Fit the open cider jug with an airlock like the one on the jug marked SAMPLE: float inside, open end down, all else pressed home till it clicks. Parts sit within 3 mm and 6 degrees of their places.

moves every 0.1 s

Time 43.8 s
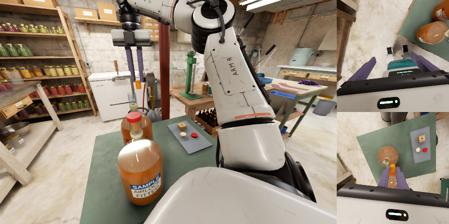C528 R467528371501600500600499500022e526488330 L445522246500600500551500586128e438475174 E441528

R469508500e474519512
R482507500e486513508
hold
hold
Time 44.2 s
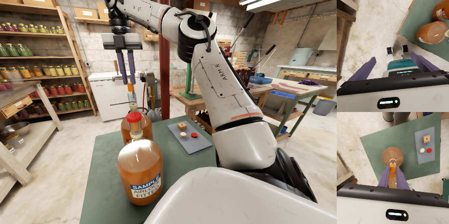C528 R461531371500600500600500500022e518494334 L445522246500600500551500586128e438475174 E441528

hold
R500504500
R500509500
R500514500
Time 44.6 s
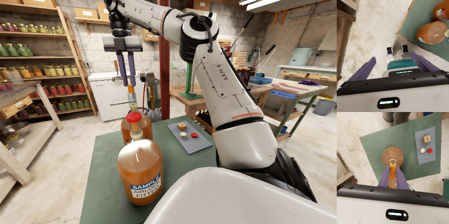C528 R461533371500600500600500500022e519494334 L445522246500600500551500586128e438475174 E441528

R500516500
R500515500
R500512500
R501508500
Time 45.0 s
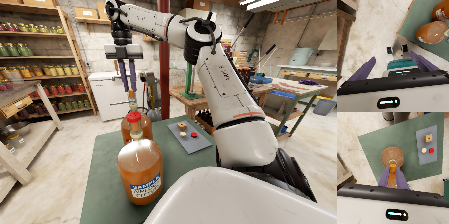C528 R461539371500600500600500500022e523496337 L445522246500600500551500586128e438475174 E441528

R500504500500500500510
R500502500500500500509
R500502500
hold
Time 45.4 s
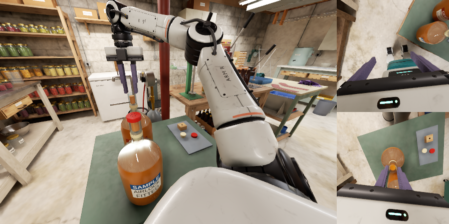C528 R461540371500600500600500500032e524496337 L445522246500600500551500586128e438475174 E441528

hold
hold
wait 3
R503487501
R507475502
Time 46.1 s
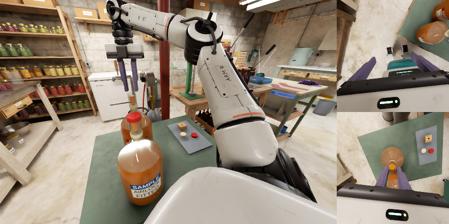C528 R462537371500600500600500500031e523496336 L445522246500600500551500586128e438475174 E441528

R517473504
R529481508500499500531
R539501512
R544521513
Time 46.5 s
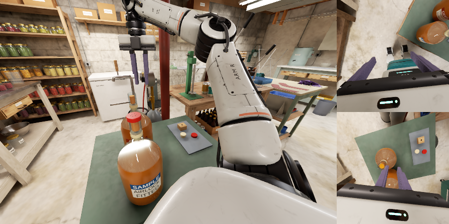C528 R475533375500600500600500501031e531494337 L445522246500600500551500586128e438475174 E441528

R545535514
R544541514e550517508
R543544513e547521505
R543545512
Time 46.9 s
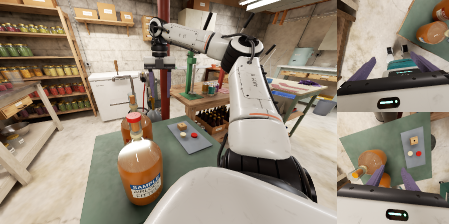C528 R495551381499600500600501501062e553503341 L445522246500600500551500586128e438475174 E441528

R543547512500499499500
R541545512e536537504
R534538510e528527499
R528530508e521526499
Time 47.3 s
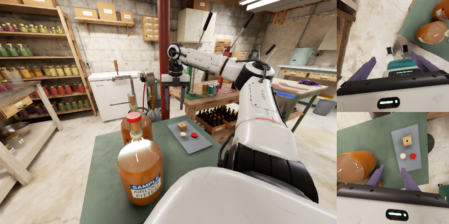C528 R511569386500600500600500502062e569519343 L445522246500600500551500586128e438475174 E441528

R525527507e518531500
R523527507e516524498
R522526506500499499500e516502491
R523524506e515484486
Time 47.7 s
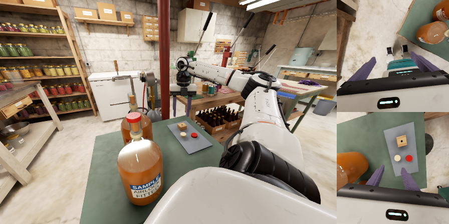C528 R521581388500600500600500503062e577528341 L445522246500600500551500586128e438475174 E441528

R526526506e513483486
R531534509e513488487
R537542511
R538546511500500500500
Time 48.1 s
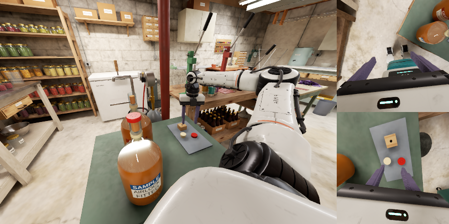C528 R535598393500600500600500503062e582522335 L445522246500600500551500586128e438475174 E441528

R534546509
R524539507
R514529504
R505516501
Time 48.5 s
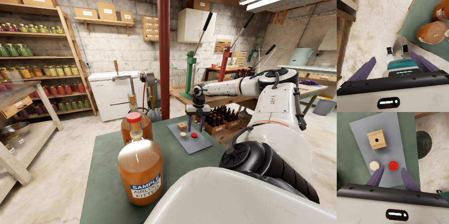C528 R544613395500600500600500503062e584523335 L445522246500600500551500586128e438475174 E441528

R502505500
hold
R500500500
R500501500
R500507500
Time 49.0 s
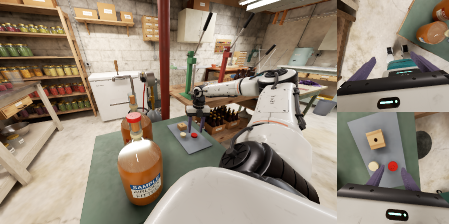C528 R544614395500600500600500503062e584523335 L445522246500600500551500586128e438475174 E441528

R500515500
R500518501
R500516501
R501510500
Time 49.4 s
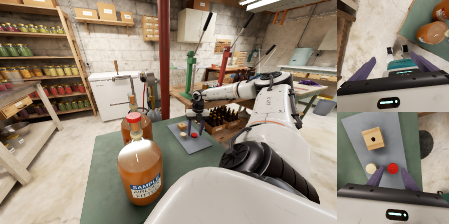C528 R544620395500600500600500503062e583526336 L445522246500600500551500586128e438475174 E441528

R501505500500500500460
R499502500500499500460
R499502500500499500460
R500501500500500500460
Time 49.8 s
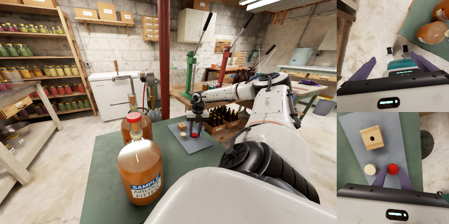C528 R545622395500600500600500504041e582526337 L445522246500600500551500586128e438475174 E441528

R500500500500500500490
R500500500500500500490
R500500500500500500490
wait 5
R498487499
R495473498
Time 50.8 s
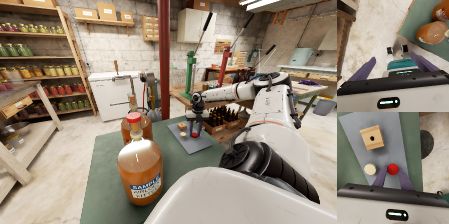C528 R544620395500600500600500504041e583525336 L445522246500600500551500586128e438475174 E441528

R487462496
R479457494
R474455492499501500500
R471456491
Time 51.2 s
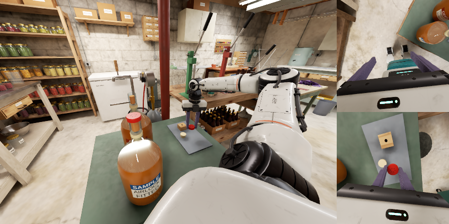C528 R536602393500600500600500503041e583522335 L445522246500600500551500586128e438475174 E441528

R469457491
R468458491
R471461491
R474464492500501500500e484503511
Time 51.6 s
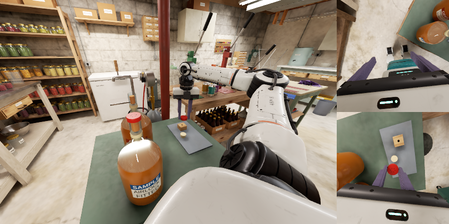C528 R523583389500600500600500503041e578526340 L445522246500600500551500586128e438475174 E441528

R474463493e482485506
R472461492e478467501
R469458492
R468457491
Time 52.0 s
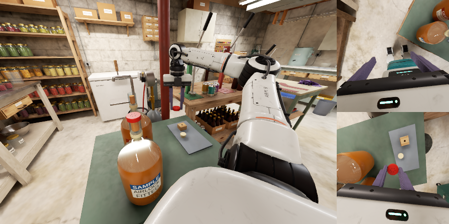C528 R511565385501600500600499502041e568513341 L445522246500600500551500586128e438475174 E441528

R467457491
R467458491500501501500
R465461490
R462464489
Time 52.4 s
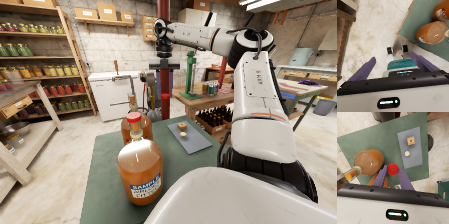C528 R496547381501600500600499501041e553498337 L445522246500600500551500586128e438475174 E441528

R459468488
R455474487e458487494
R453484486500501501500
R451495486
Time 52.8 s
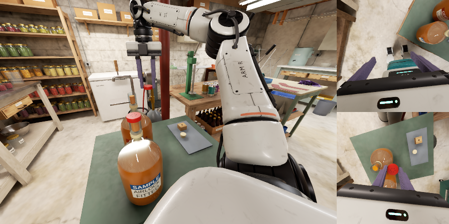C528 R476536375501600500600499501041e534492334 L445522246500600500551500586128e438475174 E441528

R456502488
R466507490
R480507494
R492504498
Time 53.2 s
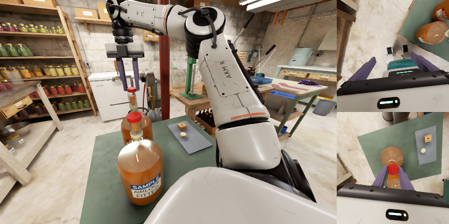C528 R461538371500600500600500500041e522491332 L445522246500600500551500586128e438475174 E441528

hold
hold
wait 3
R501500501
hold
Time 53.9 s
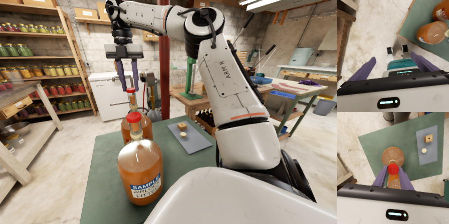C528 R461538371500600500600500500041e522491333 L445522246500600500551500586128e438475174 E441528

hold
hold
R500501499
R500503499
R500504500
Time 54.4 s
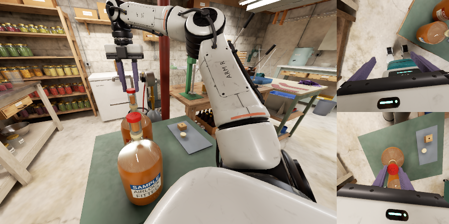C528 R461539371500600500600500500041e522491333 L445522246500600500551500586128e438475174 E441528

R500505500
R500505500
R500505500e502505504
R500508500e503506506
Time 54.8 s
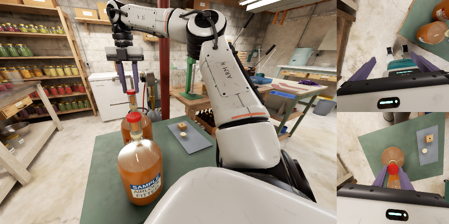C528 R461540371499600501600501500041e523492334 L445522246500600500551500586128e438475174 E441528

R500512500e504506507
R500514500e503506506
R500509500
R500510500
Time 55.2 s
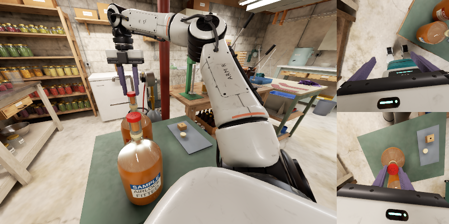C528 R461543371499600501600501500041e524494336 L445522246500600500551500586128e438475175 E441528

hold
hold
R501504500
R501499500
R501498499
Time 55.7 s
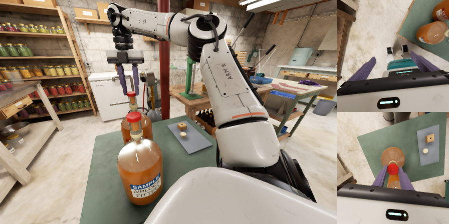C528 R461542371500600500600500500041e525494335 L445522246500600500551500586128e438475174 E441528

R500497499
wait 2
R500499500500500500515
hold
R500500500
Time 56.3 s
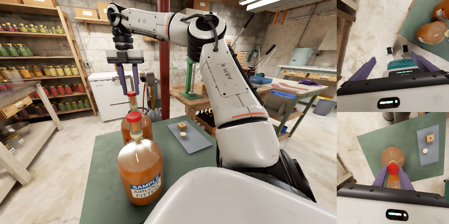C528 R461542371500600500600500500041e524494335 L445522246500600500551500586128e438475174 E441528

hold
hold
hold
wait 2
R500490500
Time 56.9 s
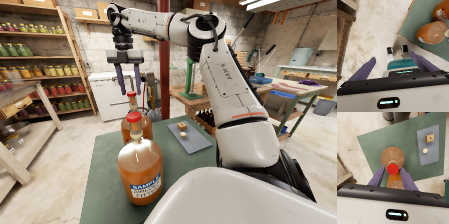C528 R461542371500600500600500500056e524494335 L445522246500600500551500586128e438475174 E441528

R501479499
R504474495
R508475490
R515480482
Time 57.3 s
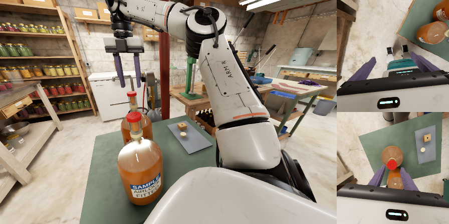C528 R463532369500600500600500500056e523491332 L445522246500600500551500586128e438475174 E441528

R520486475
R525488470
R526489469
R521492474
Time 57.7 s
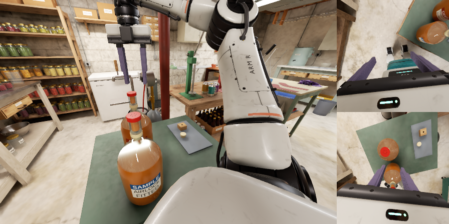C528 R472526357499600501600501500056e537487330 L445522246500600500551500586128e438475174 E441528

R515495482
R508497491
hold
hold
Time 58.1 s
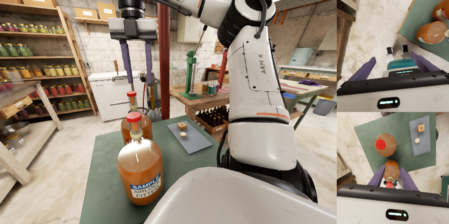C528 R477525352500600500600500500056e542486329 L445522246500600500551500586128e438475174 E441528

hold
hold
hold
hold
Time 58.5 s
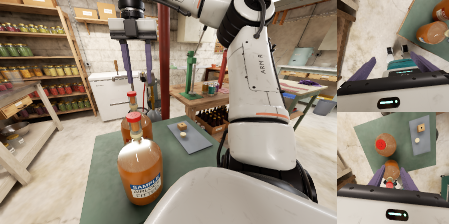C528 R477525352500600500600500500056e542486329 L445522246500600500551500586128e438475174 E441528

hold
hold
hold
hold
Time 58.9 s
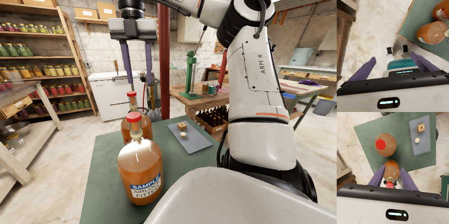C528 R477525352500600500600500500056e542486329 L445522246500600500551500586128e438475174 E441528

done
